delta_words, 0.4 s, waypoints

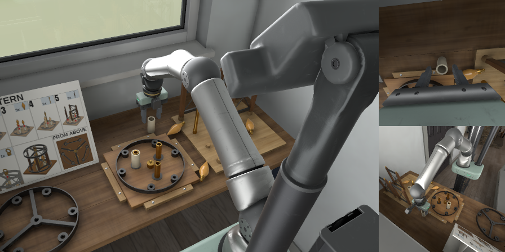R -64 887 1016, 0 100 0, 86 0 52, 52. Camera 1719, 6 67 74, 100 -10 0

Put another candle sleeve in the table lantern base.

R right 1 down 23 tipaway 0
